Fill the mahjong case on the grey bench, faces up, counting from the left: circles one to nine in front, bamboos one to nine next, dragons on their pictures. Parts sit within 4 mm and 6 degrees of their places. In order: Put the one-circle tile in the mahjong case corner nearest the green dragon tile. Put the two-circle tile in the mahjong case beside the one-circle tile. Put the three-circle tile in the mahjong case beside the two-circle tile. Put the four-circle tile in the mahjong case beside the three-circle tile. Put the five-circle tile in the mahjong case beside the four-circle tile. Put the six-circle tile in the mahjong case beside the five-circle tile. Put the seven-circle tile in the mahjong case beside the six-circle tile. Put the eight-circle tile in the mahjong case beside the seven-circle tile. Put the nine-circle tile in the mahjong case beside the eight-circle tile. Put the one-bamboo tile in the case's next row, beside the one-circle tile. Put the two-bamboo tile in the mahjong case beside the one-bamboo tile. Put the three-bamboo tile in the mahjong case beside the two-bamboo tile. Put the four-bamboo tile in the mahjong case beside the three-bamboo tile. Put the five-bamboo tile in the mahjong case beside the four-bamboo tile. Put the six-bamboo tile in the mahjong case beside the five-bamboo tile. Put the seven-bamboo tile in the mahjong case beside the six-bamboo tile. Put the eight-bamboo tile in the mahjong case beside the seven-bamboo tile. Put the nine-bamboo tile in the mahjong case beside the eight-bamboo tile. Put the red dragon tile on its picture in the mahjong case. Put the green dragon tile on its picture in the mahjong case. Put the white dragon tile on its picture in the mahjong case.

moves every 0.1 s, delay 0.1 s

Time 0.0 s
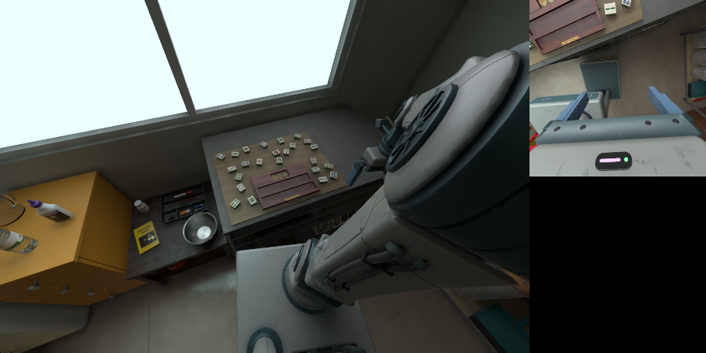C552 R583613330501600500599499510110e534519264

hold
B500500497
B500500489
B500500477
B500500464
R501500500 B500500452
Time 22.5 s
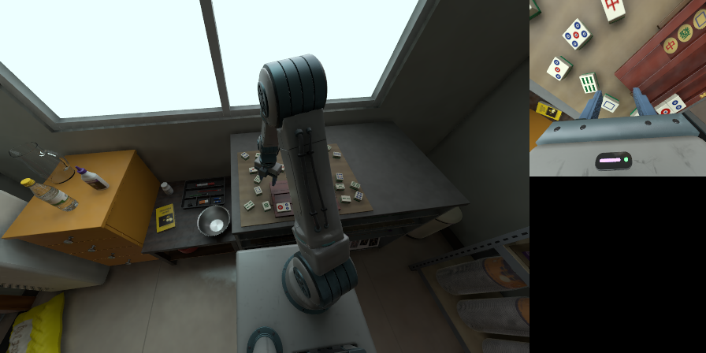C552 R503670374501600500589499454056e512538322

R466504547500460501500
R470507541501464501500
R477509531501472500500
R484508521501481500500
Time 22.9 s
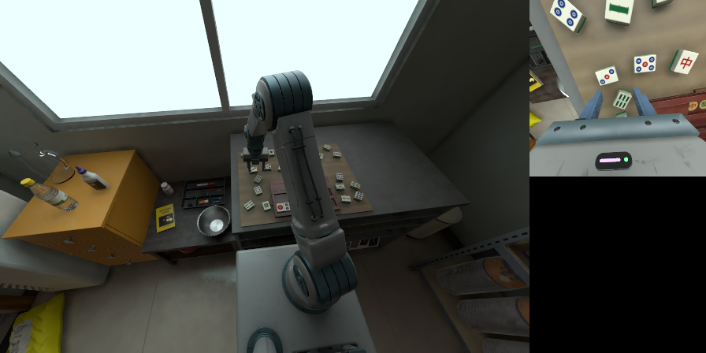C552 R490672392500600499600500507056e510548333

R491505512501490500500
R496502505
R499500501500499501500
R500500500
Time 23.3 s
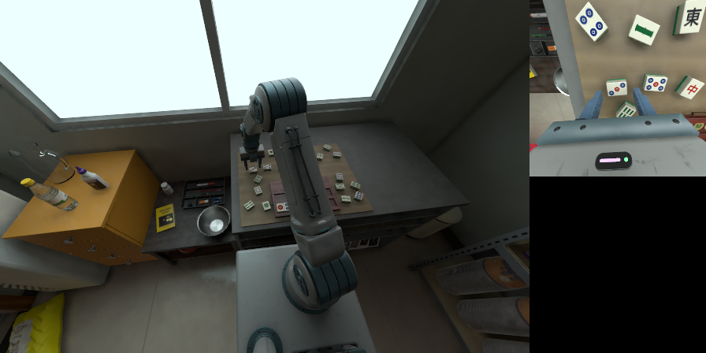C552 R487674397500600500598500519056e509553337

R501500500500500500500
R500501500
R499507501
R498513501500499500500
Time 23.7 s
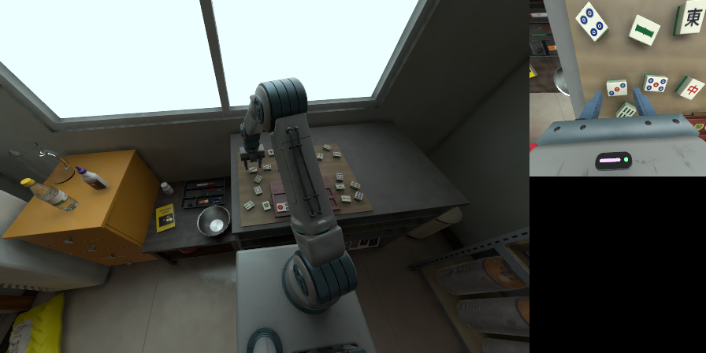C552 R487674397500600500598500520056e509553337

R498515501
R499512500500500500493
R500507500
R500503501500500500460
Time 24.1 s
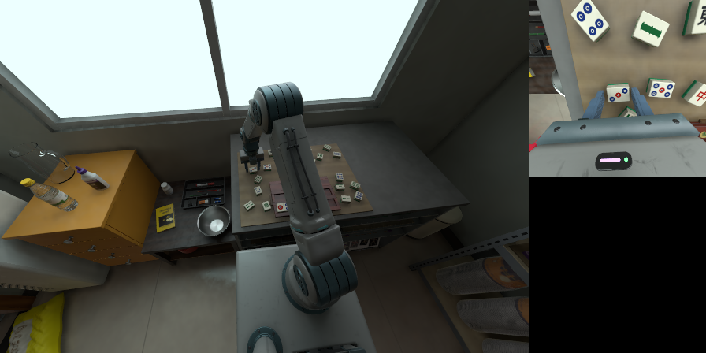C552 R487680397500600500598500520049e508556340

R500501500500500500460
R500501500500500500490
R500501500500500500490
R500498500500500500490
R500487500
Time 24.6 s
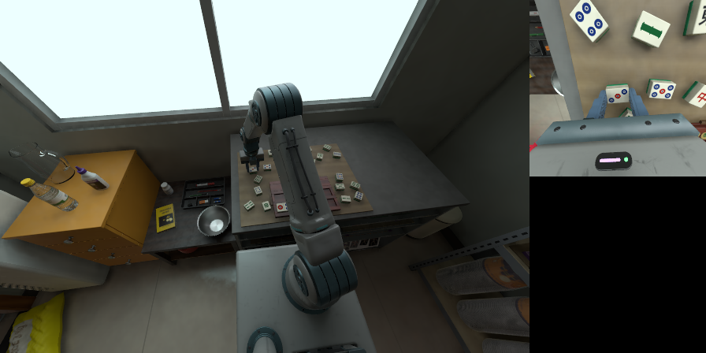C552 R487680397500600500598500520039e508557340

R501475498500501500500
R508472491500507500500
R517479481500516500500
R529485468500529500500
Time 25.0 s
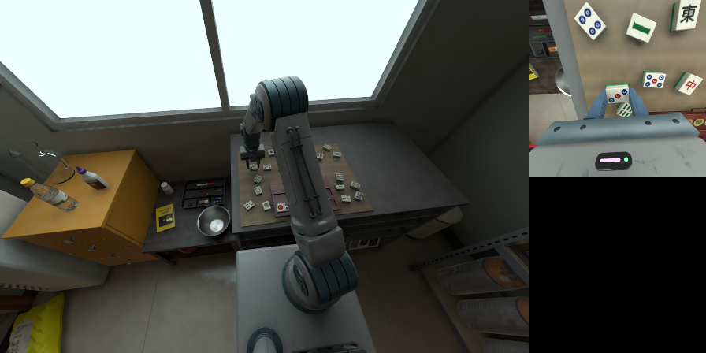C552 R489672395500600500599500514039e509552336

R539489457500538500500
R545494451500543500500
R546498450499543500500
R545500451499544500500
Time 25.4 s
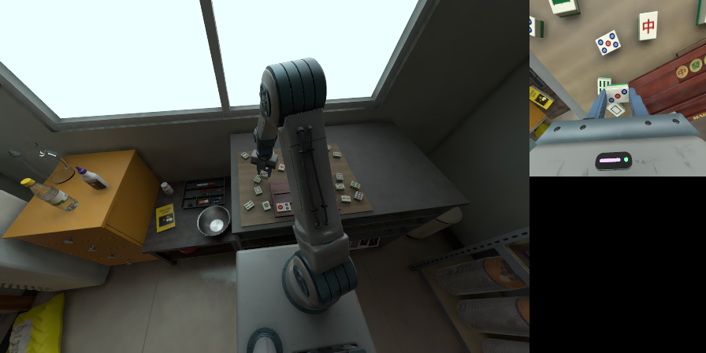C552 R504668378500600501593500463039e513540325

R544500451499544500500
R544501451499544500500
R544501452499542500500
R539504457499538500500
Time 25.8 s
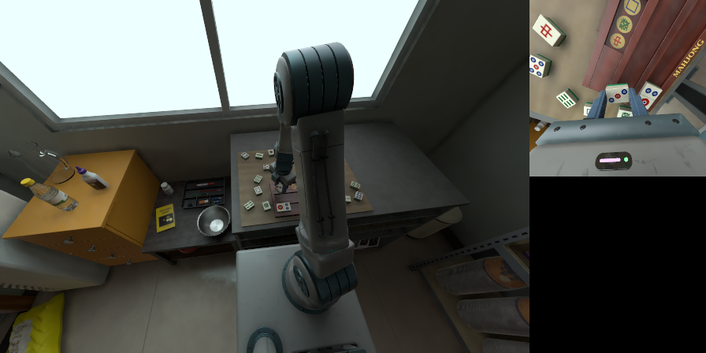C552 R521668358500600500554500416039e518533315

R533507463500532500500
R524509474500523499500
R516508483499515499500
R507506492499507500500
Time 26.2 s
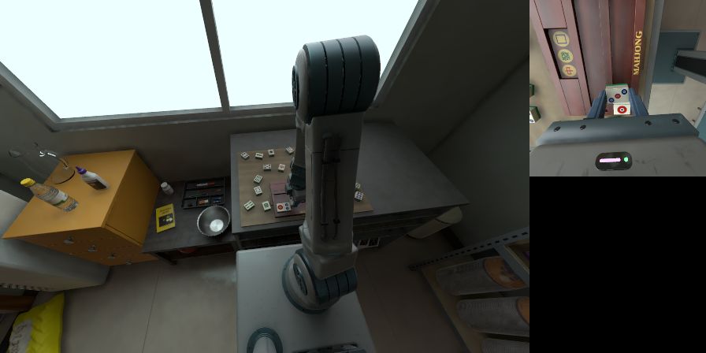C552 R533671345500600500517500401039e524530312

R502505498
R500503500500500500500
hold
hold
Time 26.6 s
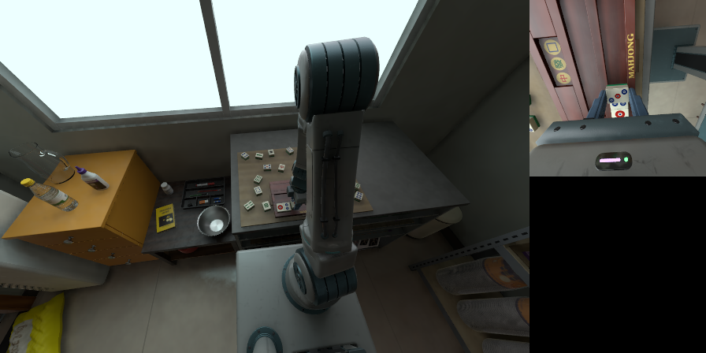C552 R535672343500600500513500401039e525531314

hold
R500505500
R500510500
R500513500
R500511500
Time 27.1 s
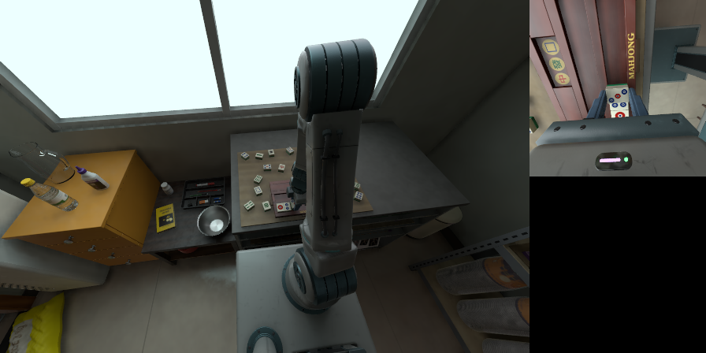C552 R535674343500600500513500401039e525532316

R499508500
R498507500
R498504500
hold
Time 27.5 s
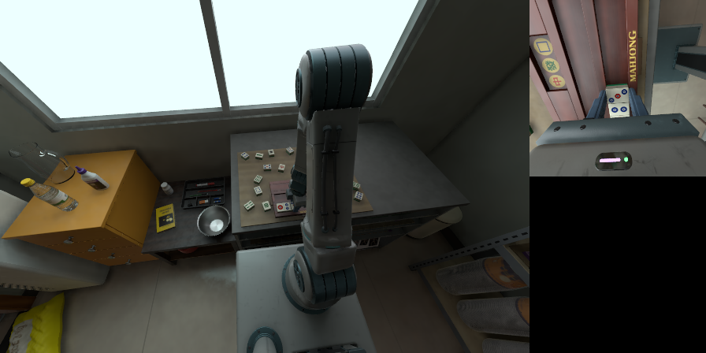C552 R534678343500600500513500401039e526534320

hold
hold
R500500500500500500510
R500500500500500500507
hold
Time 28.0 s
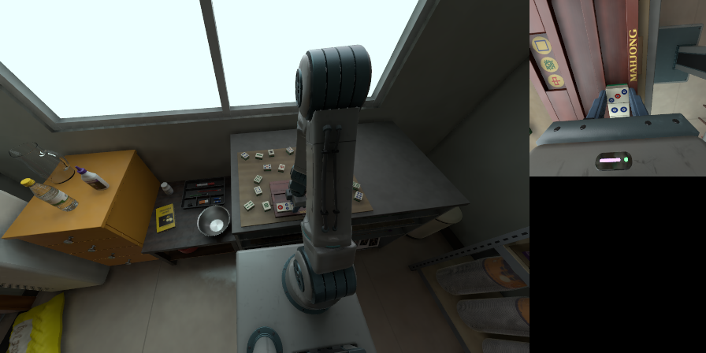C552 R534678343500600500513500401044e526534320

hold
R500495500
R500486500
R496479504500499500504
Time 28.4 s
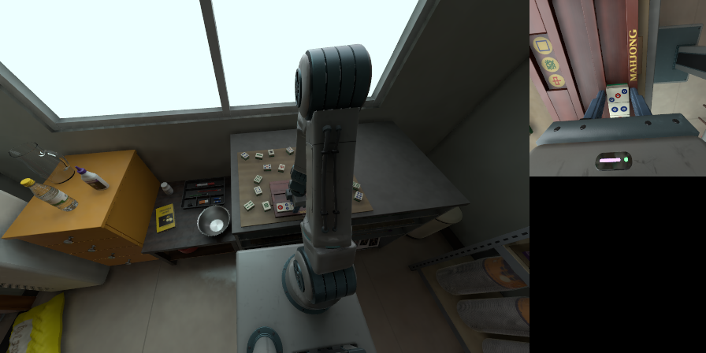C552 R534677343500600500513500401046e526534319

R489479513500497500500
R479485527500493500503
R469493542500490500500
R463498551500488500503
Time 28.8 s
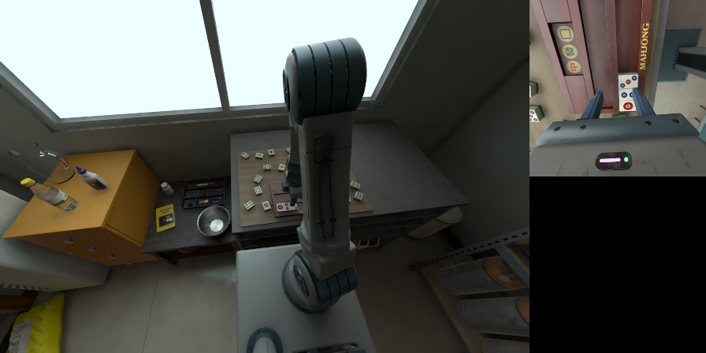C552 R528670351500600500519500402053e521531313

R460500554500487500500
R460500553500487500500e473520519
R460500553501487500500
R460500553501487500500
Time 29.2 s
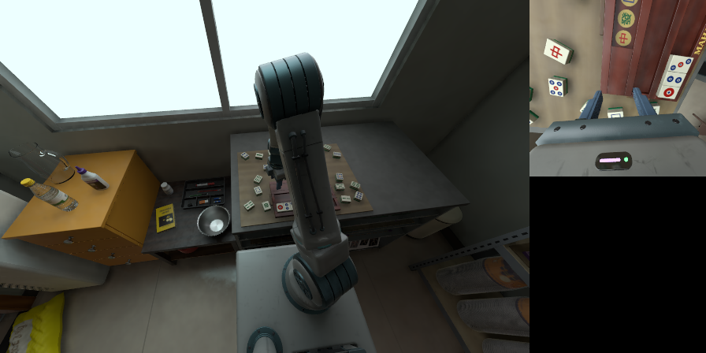C552 R513670372500600499536499407056e510537320

R460499553500487501500
R460499554500487501500
R460500554501487500500
R460501553501487500500
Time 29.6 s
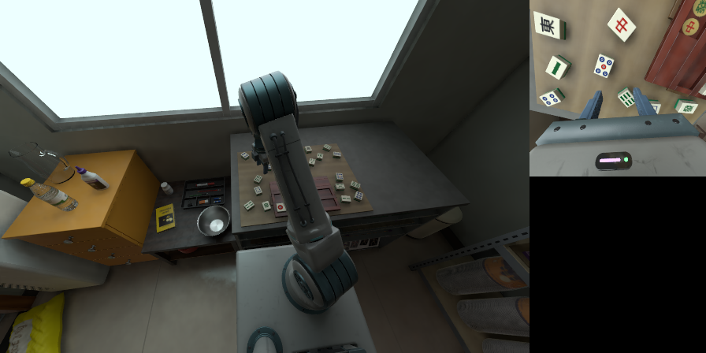C552 R497670394500600499552499415056e502548329

R460501553501487500500
R463503550500488501500
R467507545501490501500
R475509535501492501500
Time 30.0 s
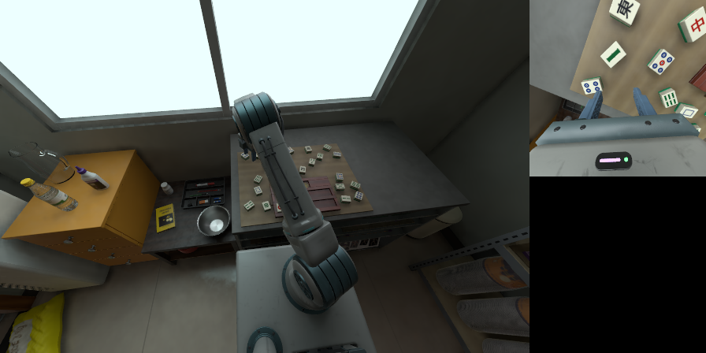C552 R481671414500600499566499425056e496563339

R483508524501494500500
R491505513
R496502505
hold
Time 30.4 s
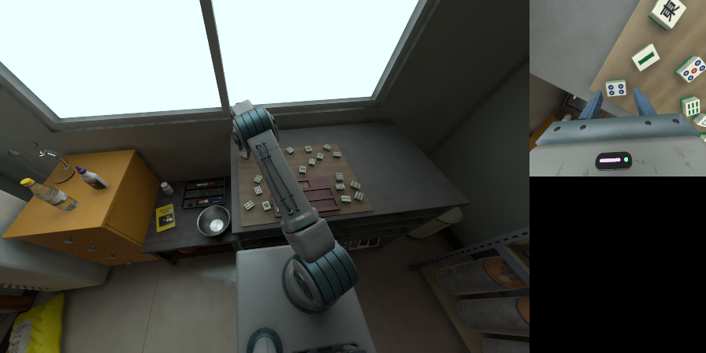C552 R475674423501600500571499430056e494575346

R500500500
hold
R500501500
R499508500500499500500
R499515501500498500500
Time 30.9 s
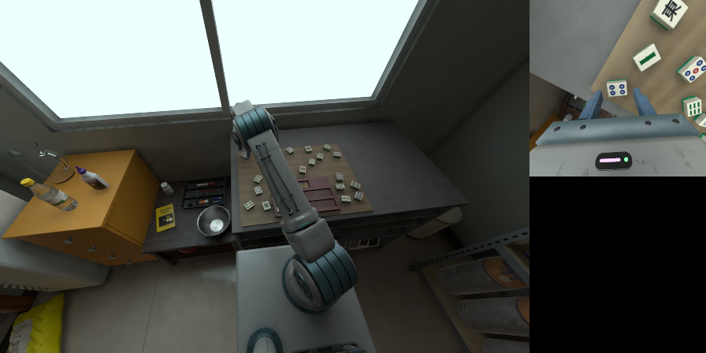C552 R475674423500600500571500430056e494575346

R499516501
R500512500500499500493
R500507499
R500504500500500500460
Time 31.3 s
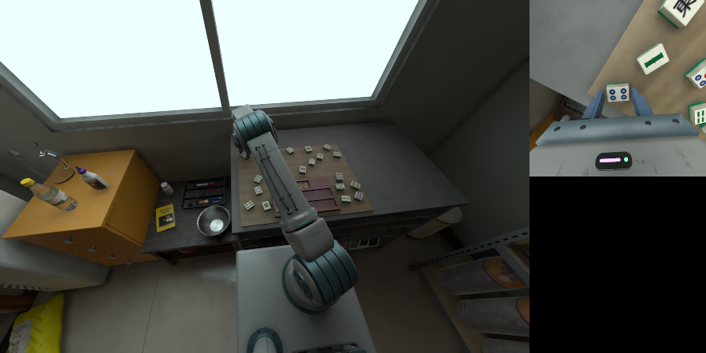C552 R475680423500600500573500431049e494578347

R500501501500500500460
R500500500500500500490
R500500500500500500490
R500498500500500501490
R500486500
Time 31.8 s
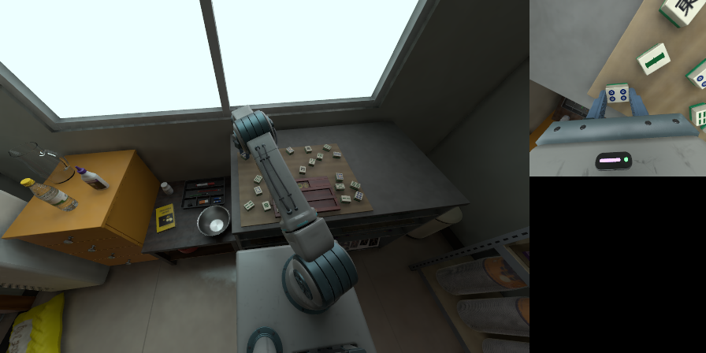C552 R474680423500600500573499431039e494579347

R502474499500501500500
R509472490500503500500
R518479479500505500500
R530485465500508500500
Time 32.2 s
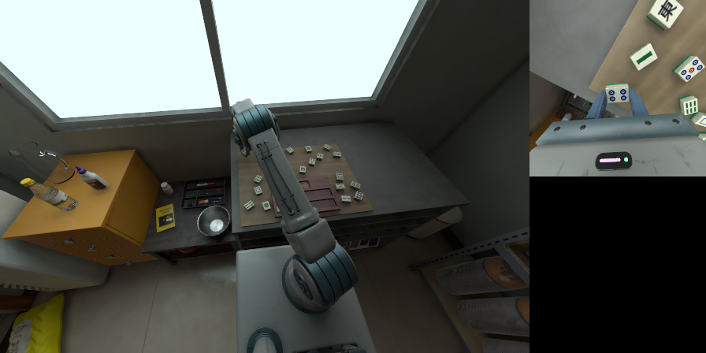C552 R477672421500600500571500429039e495573345

R539488454500511500500
R545494448499513500500
R547498447499514499500
R547500447499513499500
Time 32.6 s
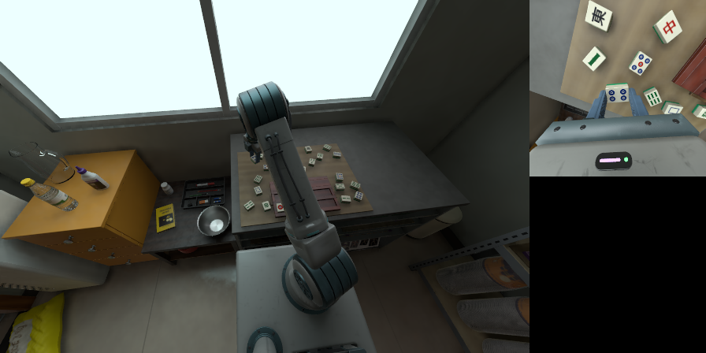C552 R492668403499600500559501419039e500555335

R545500447499513500500
R546500447499513500500
R547501448499514500500
R546500447500513499500
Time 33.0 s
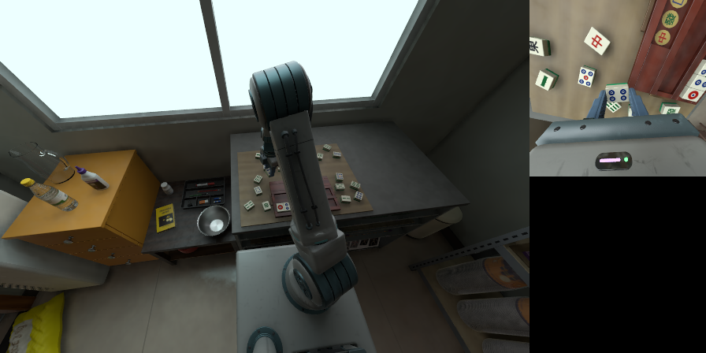C552 R510668381499600500543500410039e508542325

R546500447500513499500
R546500448499513500500
R545501449499513500500
R540504454499512500500
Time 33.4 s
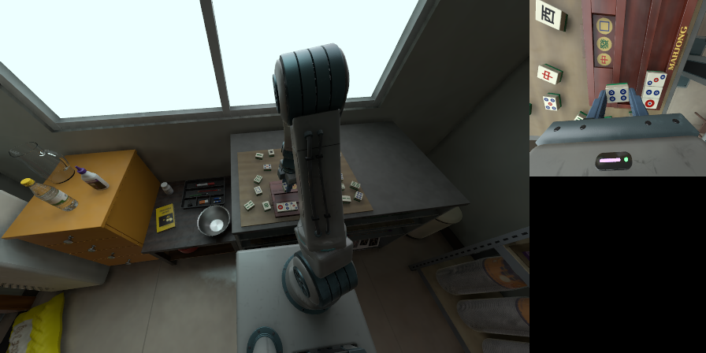C552 R529668360499600500526500403039e517533317

R534508460500510499500
R524509472500507499500
R516507483500504500500
R507505492
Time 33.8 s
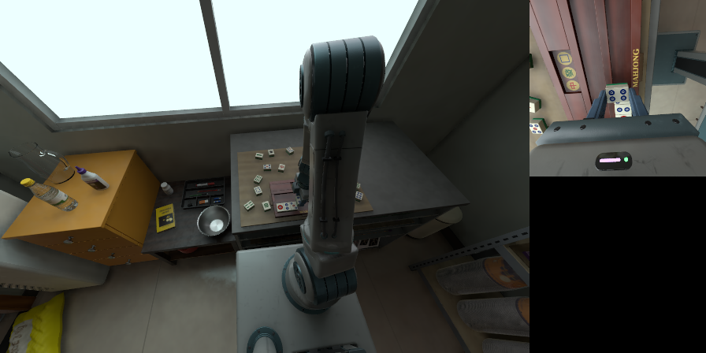C552 R541670346500600500514500401039e526530313

R503505497
hold
hold
hold
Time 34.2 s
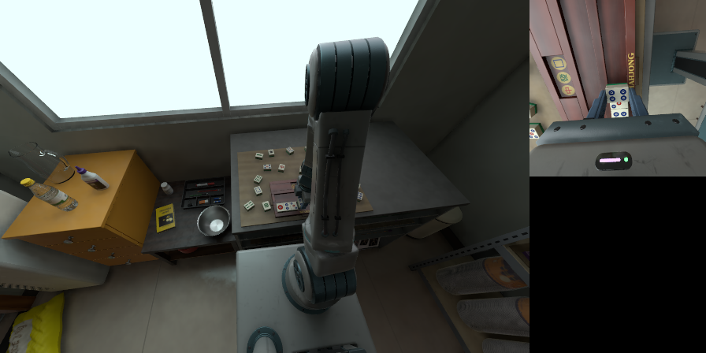C552 R542672344500600500513500401039e529531315

R499505500
R499511500
R499513500
R499511500
R498508500
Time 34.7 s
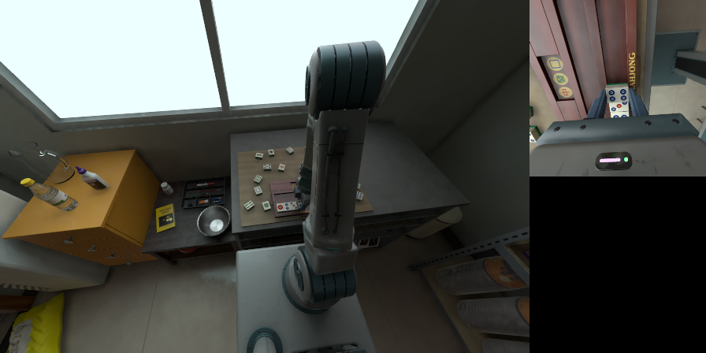C552 R542675344500600500513500401039e530533318

R498507500
R499504500
hold
hold
